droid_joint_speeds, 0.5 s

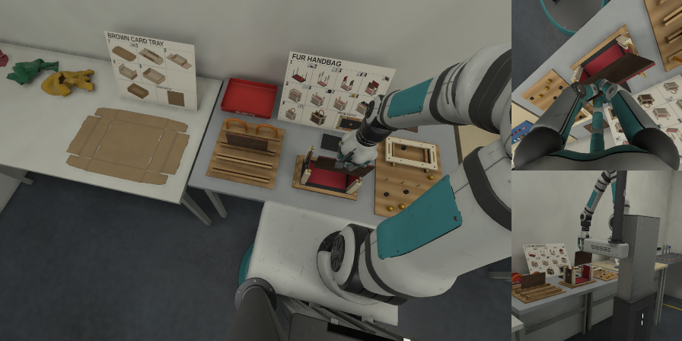R joints 1 5 142 0 33 -3, 376 -7 257, -2 0 -100, 100 3 -2, 5, tips 0 -4 145, 9 -3 150, 6 13 146, -6 12 146, -10 -4 147. Torso joints 874. Base. Camera -2 201 938, 38 9 -92, 24 -97 0

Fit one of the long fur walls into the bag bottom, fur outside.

[0.05, 0.26, -0.17, 0.13, 0.12, -0.16, 1.00, 0.000, 0.000, 0.000, 0.000, 0.000, 0.000, 0.000, 0.000, 0.000, 0.000, 0.000, 0.000, 0.000, 0.000, 0.000, 0.000, 0.000, 0.000, 0.000]
